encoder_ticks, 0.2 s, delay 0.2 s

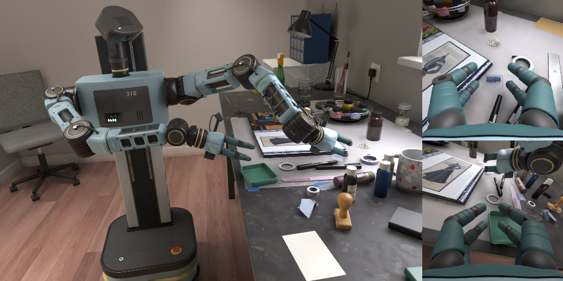R joints 72 -21 -80 61 -107 27 -114, 415 388 62, 12 92 -36, 96 -2 29, 19, tips 19 -18 131, 19 17 131, -19 17 131, -19 -17 131. L joints -56 128 21 65 74 -93 -149, 425 679 49, -40 77 -51, 89 46 0, 49, tips 19 33 131, 19 -33 131, -19 -33 131, -19 33 131. Torso joints 467. Camera 1258 179 457, -92 11 -38, 15 99 -7
2867,1807,1136,2742,830,2352,747,19,19,-18,131,19,17,131,-19,17,131,-19,-17,131,1410,3506,2288,2787,2894,994,350,49,19,33,131,19,-33,131,-19,-33,131,-19,33,131,467

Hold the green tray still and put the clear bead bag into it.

2851,1802,1139,2719,879,2349,675,19,19,-17,130,19,17,131,-19,17,131,-19,-17,131,1368,3517,2299,2741,2913,1002,349,49,19,33,131,19,-33,131,-19,-33,131,-19,33,131,467
